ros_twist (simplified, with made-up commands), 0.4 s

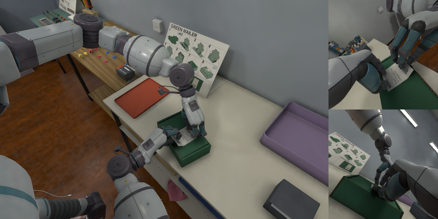R 531 -28 104, 76 0 -65, 65 -1 76, 11, tips 22 41 153, 30 73 154, 5 72 154. L 625 -42 90, 1 0 -100, 14 99 0, 23, tips 22 -37 152, 30 -80 154, 6 -83 154. Base. Camera 295 -381 778, 33 57 -75, 81 -58 -7

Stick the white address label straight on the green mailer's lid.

right_twist: {linear: {x: -0.007, y: -0.001, z: -0.006}, angular: {x: 0.00, y: 0.00, z: 0.00}}
right_gripper: {position: 0.000}
right_thumb: {thumb_x: -0.002, thumb_y: 0.010, thumb_z: 0.000}
right_index: {index_x: 0.000, index_y: -0.011, index_z: 0.000}
right_middle: {middle_x: 0.000, middle_y: -0.014, middle_z: 0.000}
left_twist: {linear: {x: 0.004, y: 0.059, z: 0.052}, angular: {x: 0.00, y: 0.00, z: 0.00}}
left_gripper: {position: 0.029}
left_thumb: {thumb_x: 0.000, thumb_y: 0.003, thumb_z: 0.000}
left_index: {index_x: 0.000, index_y: 0.000, index_z: 0.000}
left_middle: {middle_x: 0.000, middle_y: 0.000, middle_z: 0.000}
cmd_vel: {linear: {x: 0.000, y: 0.000}, angular: {z: 0.000}}
